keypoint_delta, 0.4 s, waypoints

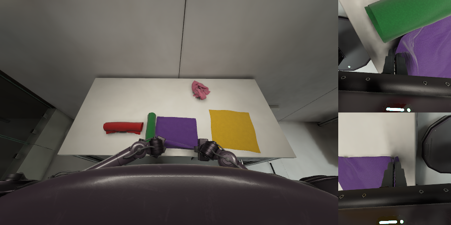R 182 725 186, 1 96 28, -5 28 -96, 2. L -62 730 202, -1 96 28, 40 -25 88, 2. Base. Head 0 58. Camera 1642, 0 85 53, 100 0 0

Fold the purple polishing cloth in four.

R509513474499497509499501501 L504514471499497504502496512 B500500500 E500495
